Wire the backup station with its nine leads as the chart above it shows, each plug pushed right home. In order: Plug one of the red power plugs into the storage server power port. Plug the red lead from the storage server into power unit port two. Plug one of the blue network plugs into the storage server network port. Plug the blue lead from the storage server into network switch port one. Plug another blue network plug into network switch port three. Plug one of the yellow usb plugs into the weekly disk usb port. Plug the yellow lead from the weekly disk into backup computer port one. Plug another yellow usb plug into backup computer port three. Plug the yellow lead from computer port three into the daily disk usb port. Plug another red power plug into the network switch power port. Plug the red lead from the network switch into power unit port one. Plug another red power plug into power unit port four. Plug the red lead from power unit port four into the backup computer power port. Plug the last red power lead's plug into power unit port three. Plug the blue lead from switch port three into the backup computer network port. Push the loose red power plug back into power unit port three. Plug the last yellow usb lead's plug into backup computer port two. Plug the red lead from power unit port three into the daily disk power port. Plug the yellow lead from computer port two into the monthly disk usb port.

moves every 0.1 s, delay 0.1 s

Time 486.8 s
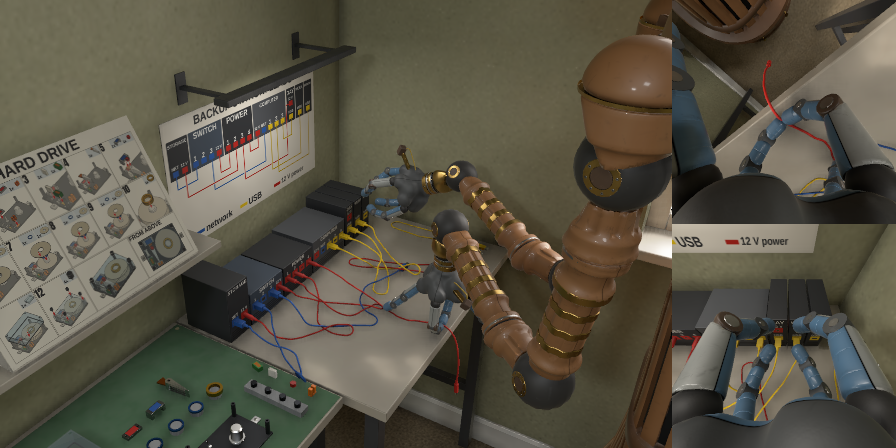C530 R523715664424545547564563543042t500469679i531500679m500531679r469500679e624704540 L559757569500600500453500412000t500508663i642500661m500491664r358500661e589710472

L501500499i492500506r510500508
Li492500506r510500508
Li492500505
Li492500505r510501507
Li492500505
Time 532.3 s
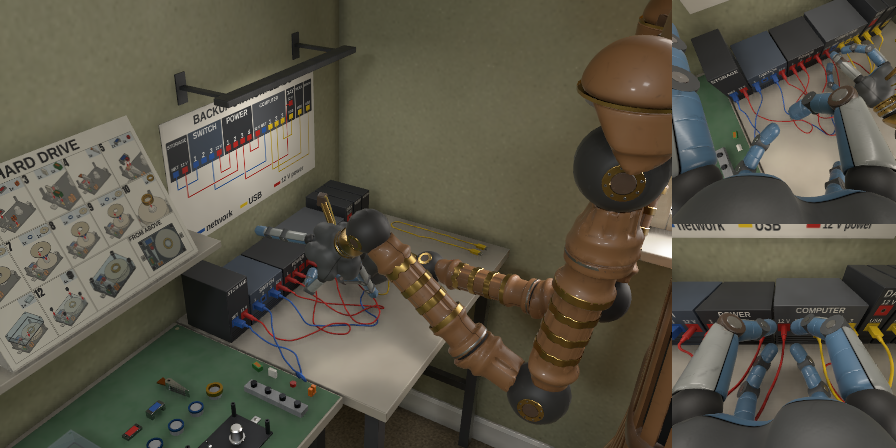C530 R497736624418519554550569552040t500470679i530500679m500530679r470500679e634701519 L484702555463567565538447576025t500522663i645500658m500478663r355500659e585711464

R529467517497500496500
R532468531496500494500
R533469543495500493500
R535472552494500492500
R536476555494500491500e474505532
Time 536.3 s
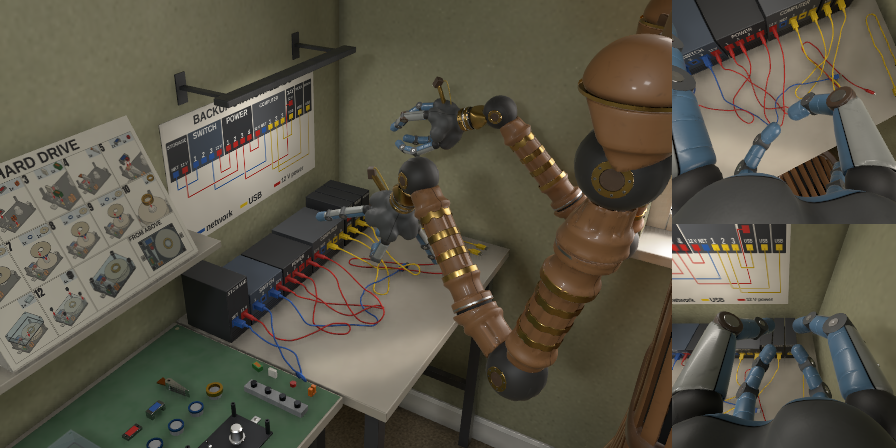C530 R543664669421536550559566546043t500469679i531500679m500531679r469500679e666706593 L525706587478585547525458587021t500521663i646500658m500480663r354500658e576708479

R511485501502500503500 L544526533494499493500
R506493500501500502500 L544528533494499493500
L543528533494499493500
L543529533494499493500
L542528532494499493500
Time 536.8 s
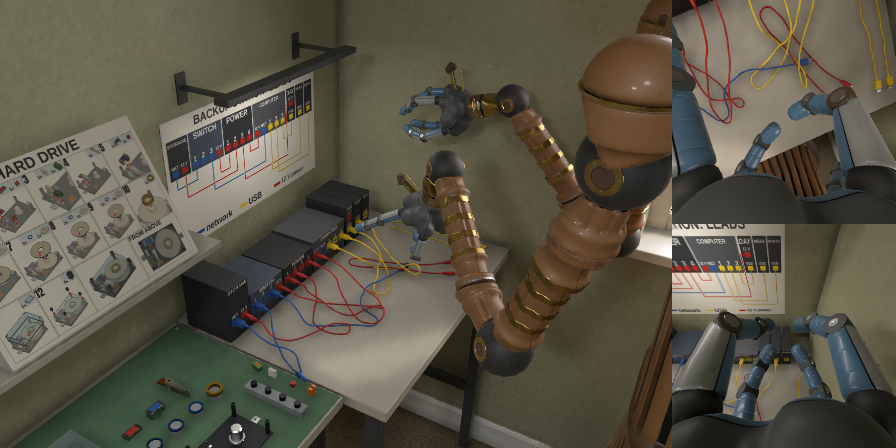C530 R547658670420532550556567548043t500469679i531500679m500531679r469500679e667706592 L550722606488593534517468593021t500521663i646500658m500480663r354500658e573704492

L538525528495499494500
L533522524496500495500
L530519522497500495500
L527517521497499495500e513493523
L525517519497499496500e523494523
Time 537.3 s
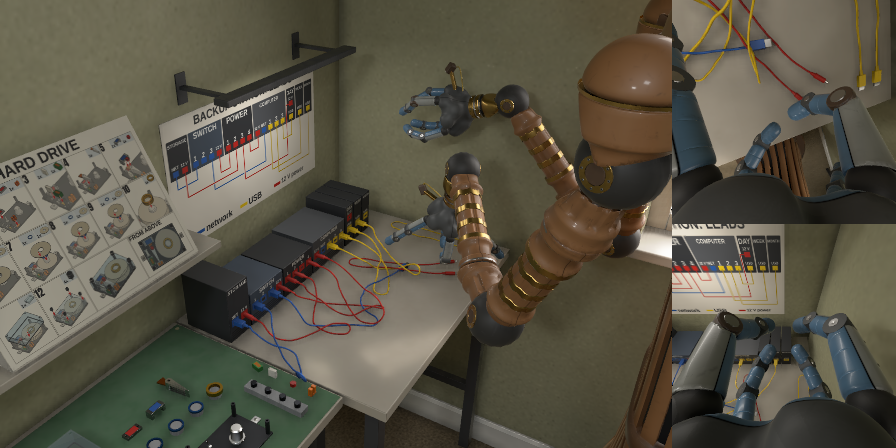C530 R547658670420532550556567548043t500469679i531500679m500531679r469500679e667707592 L570735621496597524512477596021t500521663i646500658m500480663r354500658e575698506

L521514515498500497500e520495518
L515509510499500498500e513496512
L508504504500500498500e507497506
L502500500
hold
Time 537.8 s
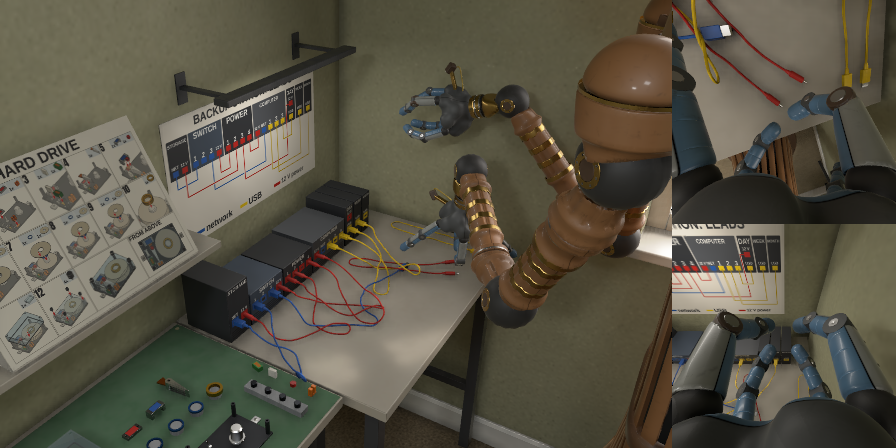C530 R547658670420532550556567548043t500469679i531500679m500531679r469500679e666706592 L578741627501598520510480598021t500521663i646500658m500480663r354500658e582696512

hold
hold
hold
L500499499
R500498497 L499499498
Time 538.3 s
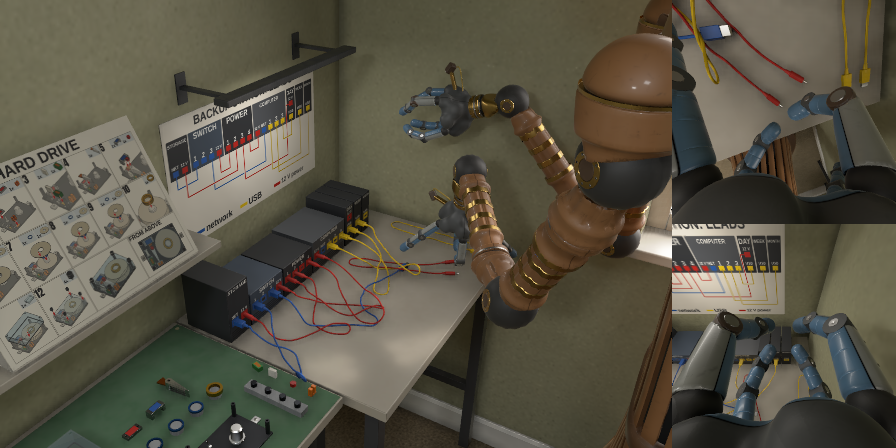C530 R547658670420532550556567548043t500469679i531500679m500531679r469500679e667707592 L578741627501598520510480597021t500521663i646500658m500480663r354500658e582697511

hold
hold
L500499499
hold
L500500499499500501500
L499504499497500501500
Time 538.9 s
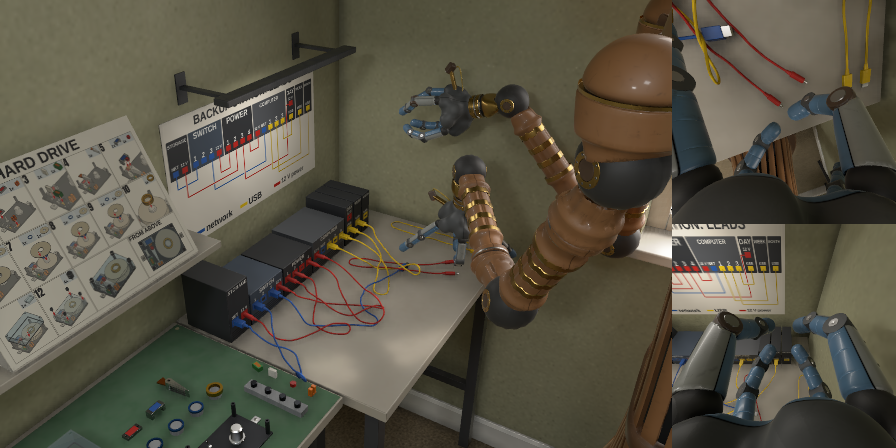C530 R547658669420532550556567548043t500469679i531500679m500531679r469500679e666707592 L578741627501598520510480597021t500521663i646500658m500480663r354500658e582696512

L499509499495500502500
L498516499493500504500
L497521499491499504500e504490519
L497523500491499504500e506489520
L498522499493500503500e505490516
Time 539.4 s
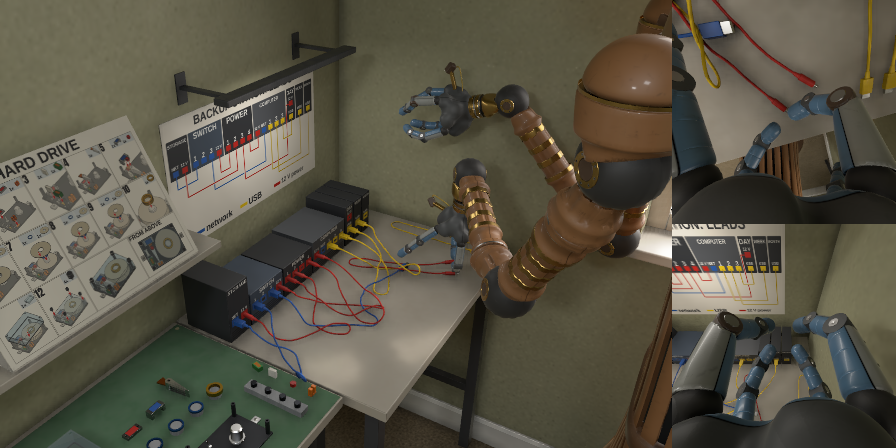C530 R547658669420532550556567548043t500469679i531500679m500531679r469500679e667707592 L576750627496600506510494599021t500521663i646500658m500480663r354500658e583692520

L498517499496500502500
L500512498
L500508498
L500505498t500495500m500504500
L500504498500500500500
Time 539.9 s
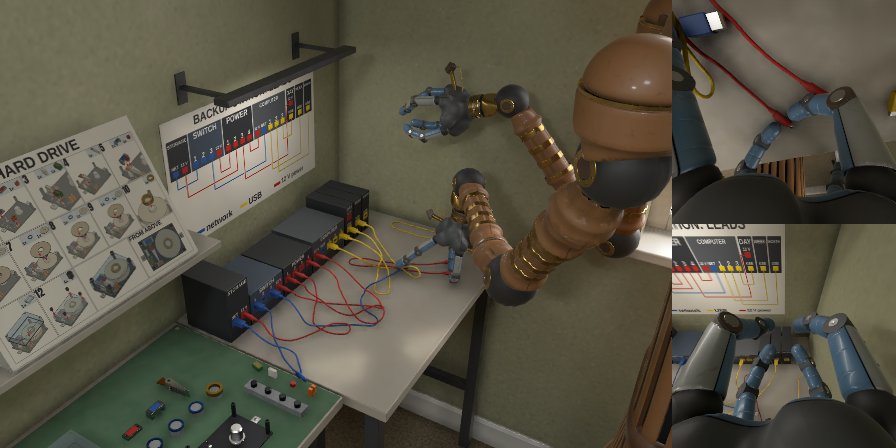C530 R547658669420532550556567548043t500469679i531500679m500531679r469500679e666707592 L575758627493600501510500599020t500520662i647500657m500480662r354500658e584690522

hold
Lt500497501m500503501
Lt500497502m500503502
Lm500503502
Lt500498499i498500502m500504498r501500501
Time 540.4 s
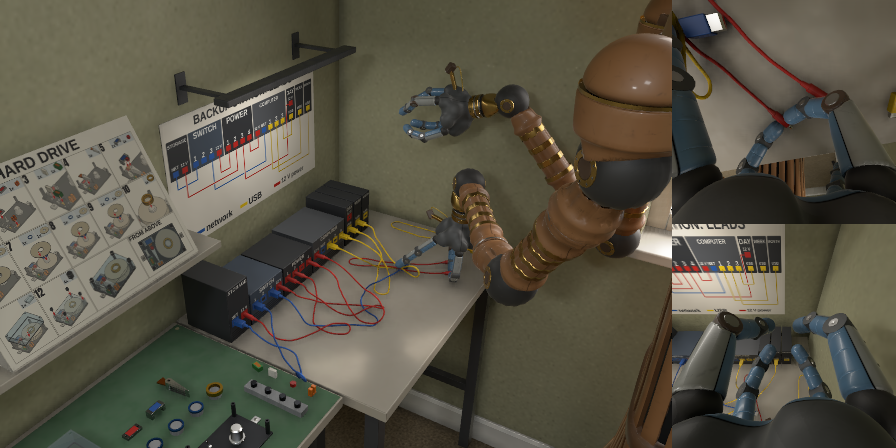C530 R547658669420532550556567548043t500469679i531500679m500531679r469500679e666707592 L575758627492600501510500599006t500513662i647500657m500486662r354500658e584690522

Lt500493495i494500505m500511492r505500504
Lt500491494i493500506m500513490r507500506
Lt500493496i492500507m500511493r508500506
Li492500506r508500506
Lt500495497i492500506m500510494r508500506
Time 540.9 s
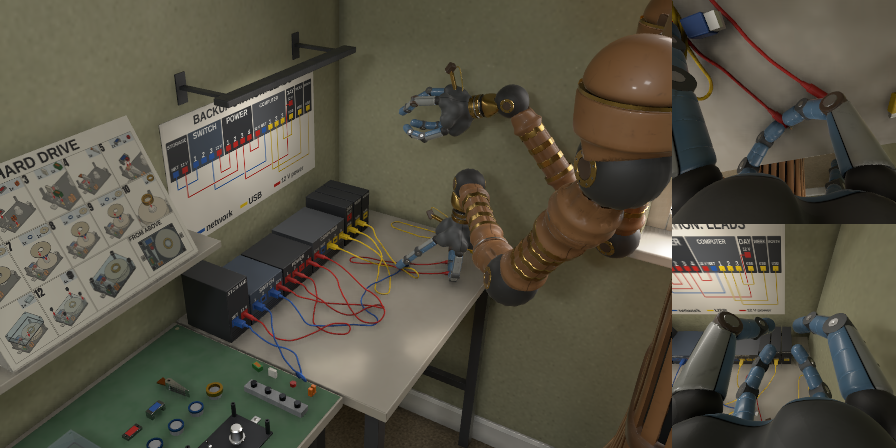C530 R547658670420532550556567548043t500469679i531500679m500531679r469500679e666707592 L575758627492600501510500599003t500511661i644500660m500488661r362500664e584690522

Li492500506m500509495r508500505
Li492500506m500508495r508500505
Lt500496497r508500505
Lt500496498i492500506m500507496r508500505
L501501498i492500506r509500505
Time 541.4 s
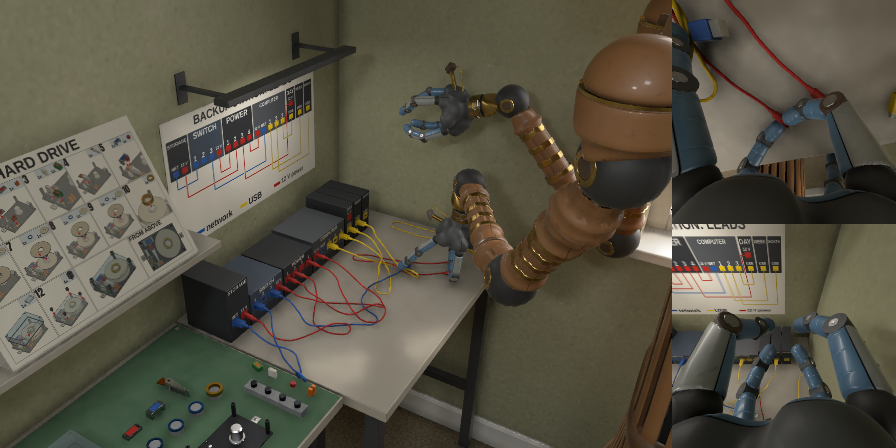C530 R547658669420532550556567548043t500469679i531500679m500531679r469500679e666707592 L575758627492600501510500599004t500511661i639500664m500488661r373500672e584690522

L500498498
L499493498i492500506r505500502
L499486498t500496497i492500506m500506496r504500502
L498480498500501499500i492500505r504500501
L495476498500504499500t500497498i493500504m500505497
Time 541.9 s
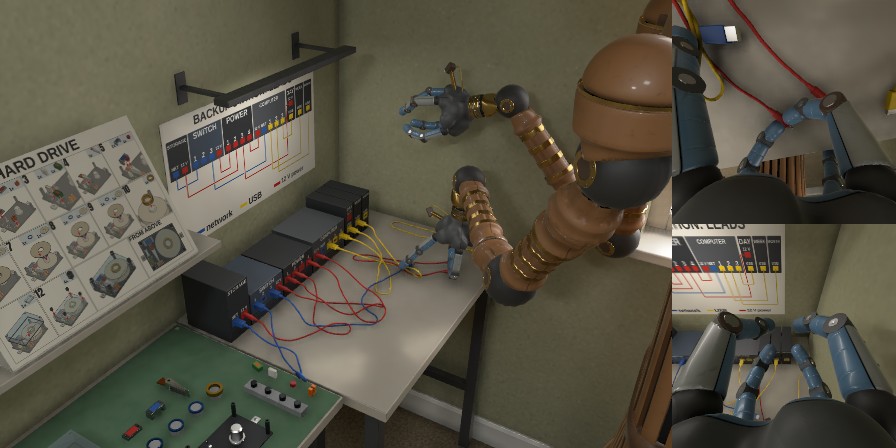C530 R547658670420532550556567548043t500469679i531500679m500531679r469500679e666707592 L575754627492600501511500599004t500512662i631500669m500487662r382500676e583691522

L492477496500510500500t500494496i497500501m500509494r498500499
L489481493500519500500t500489492i497500501m500516488r494500498
L487486490499528500500t500486489i495500502m500521483r496500499
L483490488499535500500i493500504r501500500
L481494487499540500500t500487489i493500504m500521482r503500501
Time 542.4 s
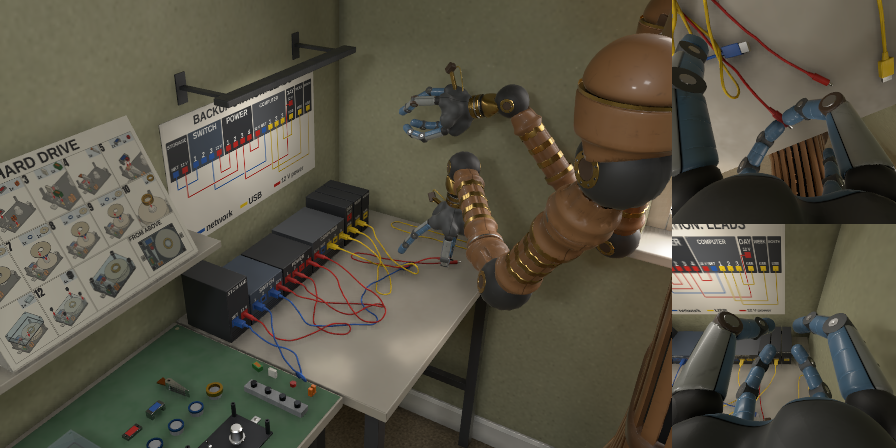C530 R547658669419532550556567548043t500469679i531500679m500531679r469500679e666707592 L569743624493600503546500589002t500510662i623500673m500488662r380500675e578692518

L480497486499542501500i494500503r503500501
L481498486499543502500r502500501
L481499487498543504500
R500501497499500500500 L481500487498542508500
R498505492496499501500 L482499486499541511500e489507482
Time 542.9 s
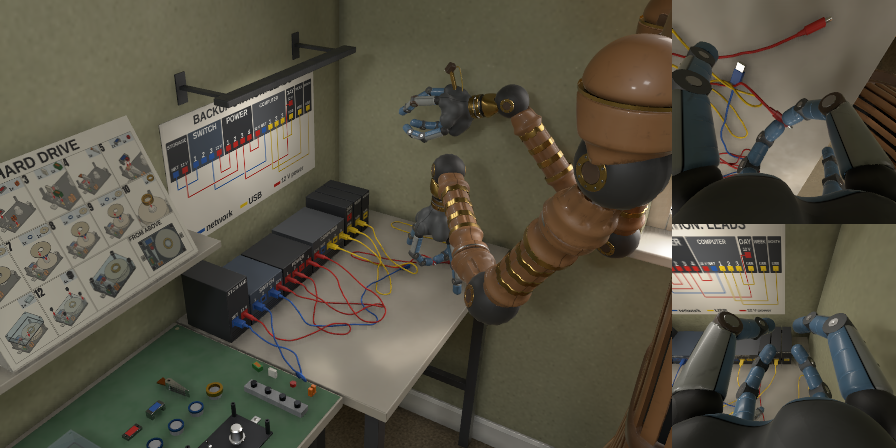C530 R547658669420532550556567548043t500469679i531500679m500531679r469500679e666707592 L558742617492599506596506526002t500510662i616500677m500488661r384500677e571696510

R496511486493498503500 L483499486501540514500e492510476
R494518478488498505500 L483500486503539516500
R492523473485497505500 L484499487505535516500
R491522473485497505500 L487499489506529514500
R491521476485497505500 L489499491506524511500
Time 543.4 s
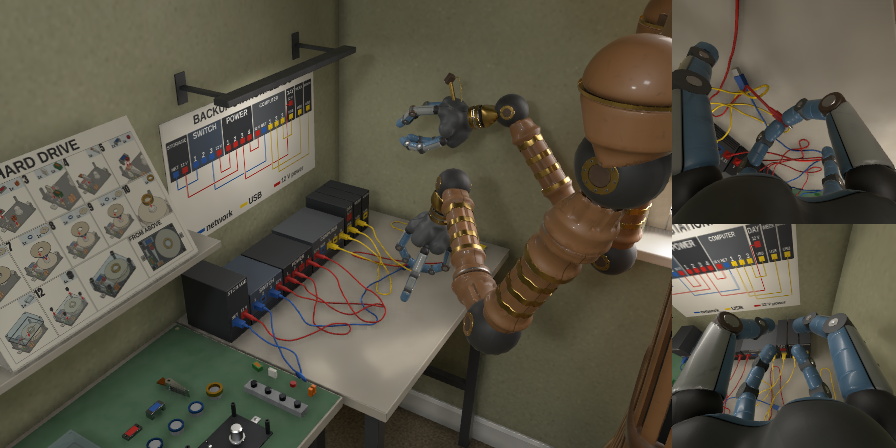C530 R543667659415535539549580535043t500469679i531500679m500531679r469500679e653711569 L548742611475594524584533457002t500510662i616500677m500488661r384500677e572704491

R491522477485497505500e475500462 L489500492507522510500
R492524475485496505500e482498465 L488500491509524510500
R491525472484496505500e483496464 L487498490510526509500
R491525472483497505500 L487497490511526509500
R491524473484497505500 L486497490512525507500
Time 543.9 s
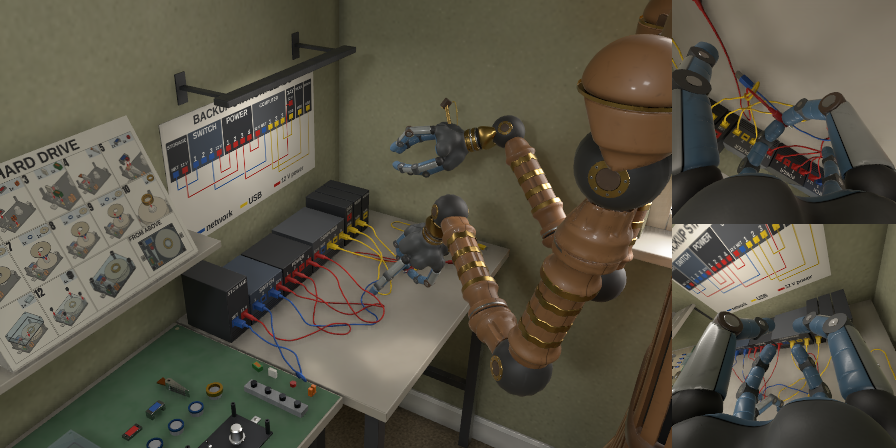C530 R538681645409534523537592512043t500469679i531500679m500531679r469500679e639709545 L541741607477583550548555432002t500510662i616500677m500488661r384500677e585710473

R491524474485496505500 L485497490513524506500
R491524474485496505500 L485497491514524505500
R491525474484496506500 L483494490516522504500
R490525474483496506500 L480492489518519504500
R490526473483496505500e488491479 L478491488521516503500
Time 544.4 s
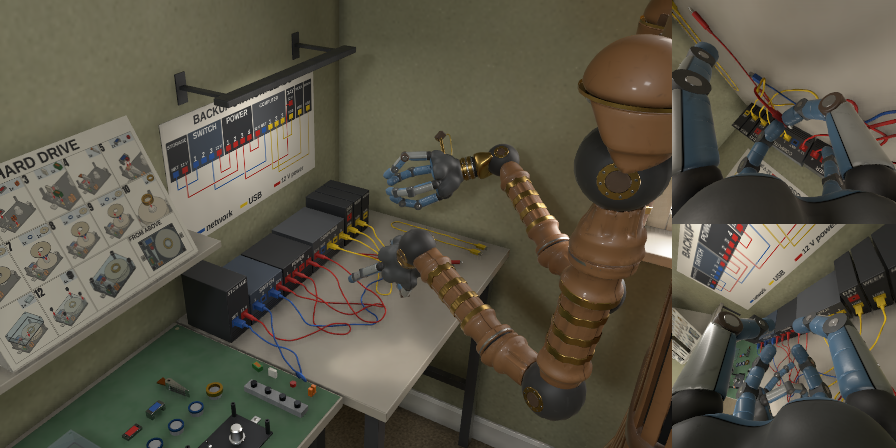C530 R532695630404528507526595485043t500469679i531500679m500531679r469500679e633704530 L532738603498564576511576436002t500510662i616500677m500488661r384500677e593711465

R491526472483496505500e488491480 L475489487523512502500
R491526472483496506500 L472486486525508501500
R490528470482496506500 L468485485526505501500
R488532467480496507500 L462483483527502500500
R487533466479495508500 L458483482525501499500
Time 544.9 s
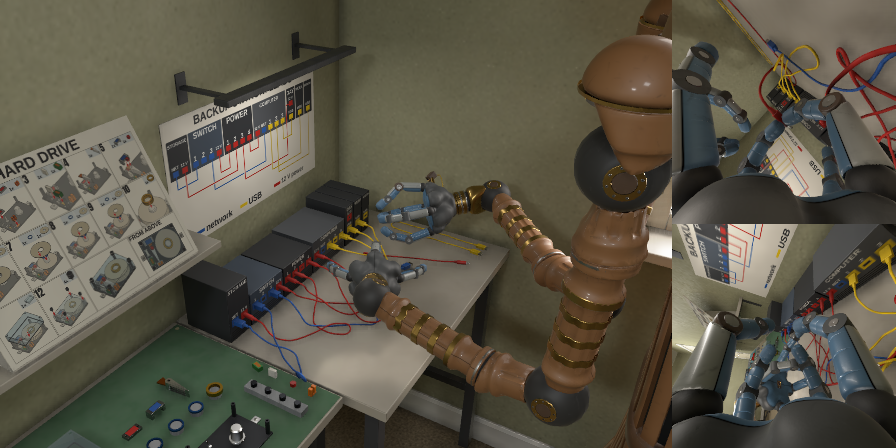C530 R526710613402516492517587454043t500469679i531500679m500531679r469500679e628699519 L517730596510524596499597476002t500510662i616500677m500488661r384500677e590711463

R489530469481495507500e492495493 L460486483518500499500
R492525474484496505500 L467490487511500500500
R494517482489497504500 L478494492505500500500
R497510490494498502500 L487497495
R500504496
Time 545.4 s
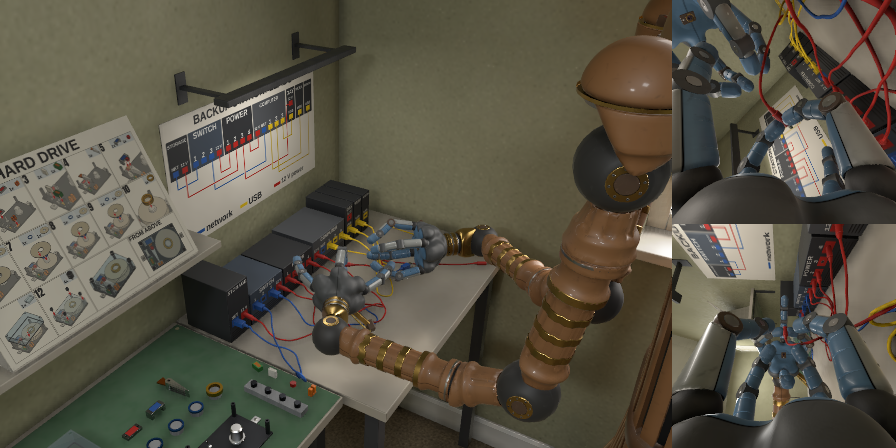C530 R520723599401500483512572431043t500469679i531500679m500531679r469500679e625697516 L498723589510500599500600500002t500510662i616500677m500488661r384500677e579710465

R502500499 L501499500
R502499500500500500500
R501499500
hold
hold
R501500501 L502500501
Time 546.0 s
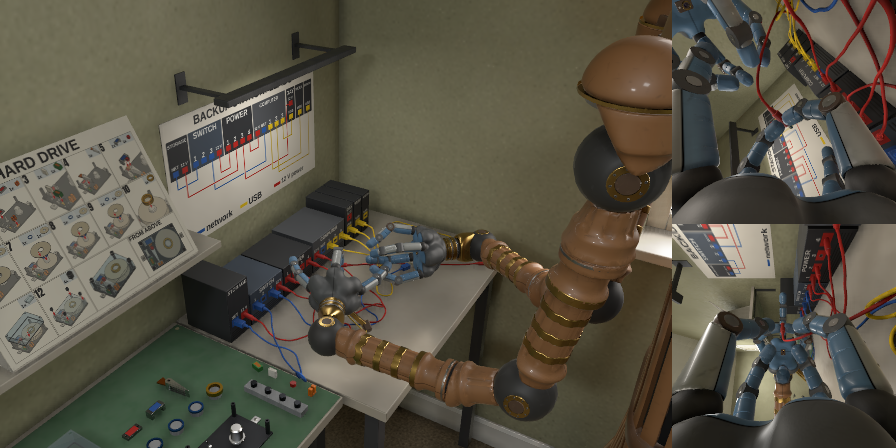C530 R520724598401500483512571430043t500469679i531500679m500531679r469500679e625697516 L498723589510500599500600500002t500510662i616500677m500488661r384500677e579710465

hold
L502499500
hold
hold
R499499496t500502500i498500500m500498500r502500500
R496498493t500505500i495500500m500495500r505500500
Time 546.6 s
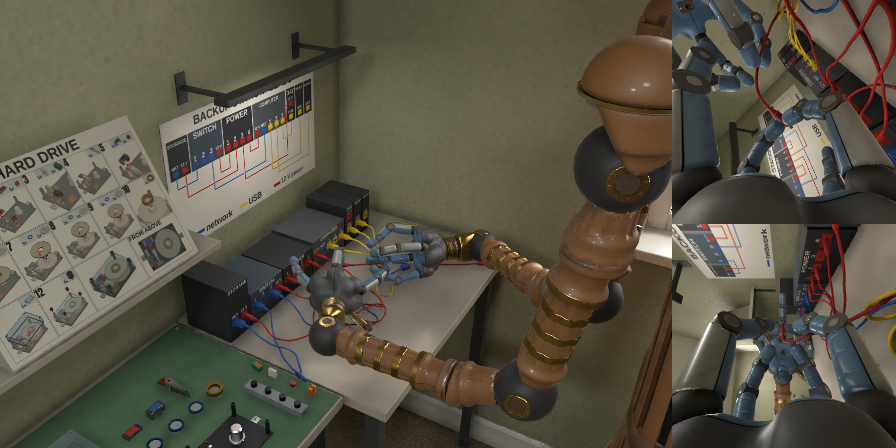C530 R520724598401500483512571430042t500469679i531500679m500531679r469500679e625697516 L498724589510500599500600500002t500510662i616500677m500488661r384500677e579710465

R491498488500500501500i495500500m500495500
R486498485t500505500i494500500m500494500r505500500
R482498484500501501500t500505500i494500500m500494500r505500500
R480499484t500501499i498500499m500498499r502500499e491492492
R482499488t500505497i492500496m500491496r509500496
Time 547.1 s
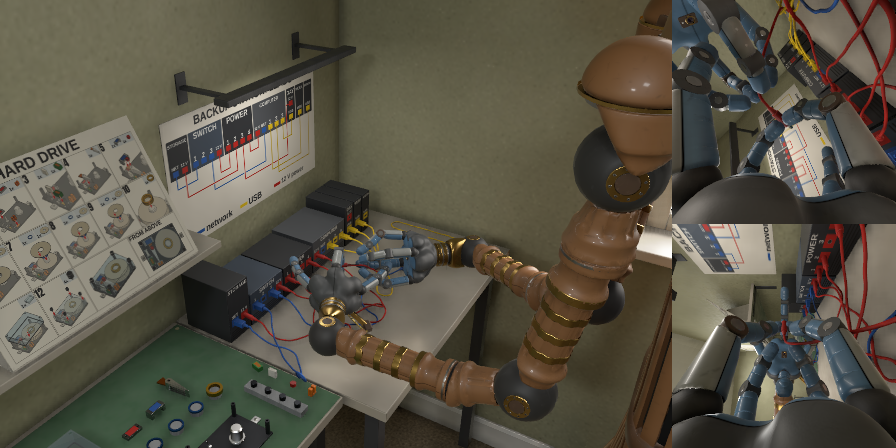C530 R511724590401499483511571430027t500476679i523500679m500523679r476500679e623694512 L498724589510500599500600500002t500510662i616500677m500488661r384500677e579710465

R486499493t500502500i498500500m500499500r502500500
R492499496t500503499i494500498m500494498r505500498
R496499498t500507497i489500495m500489495r510500495
Rt500512494i482500490m500482490r517500490
Rt500508496i488500493m500488493r511500494
